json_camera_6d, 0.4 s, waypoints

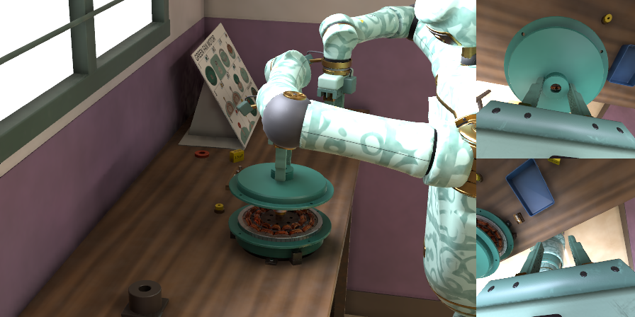R 224 -87 1869, -1 93 37, 45 -32 83, 49. L 93 24 1650, -3 93 36, 24 -34 91, 47. Base. Camera 801, 1 -93 -37
{"right": {"position": [0.224, -0.087, 1.869], "rotation": [-0.891, -0.177, 0.418, 0.454, -0.321, 0.831], "gripper": 0.049}, "left": {"position": [0.093, 0.024, 1.650], "rotation": [-0.971, -0.110, 0.212, 0.237, -0.340, 0.910], "gripper": 0.047}, "base": [0.000, 0.000, 0.000]}

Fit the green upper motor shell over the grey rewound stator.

{"right": {"position": [0.224, -0.087, 1.869], "rotation": [-0.892, -0.177, 0.416, 0.452, -0.322, 0.832], "gripper": 0.049}, "left": {"position": [0.094, 0.048, 1.659], "rotation": [-0.971, -0.109, 0.212, 0.237, -0.341, 0.910], "gripper": 0.035}, "base": [0.000, 0.000, 0.000]}
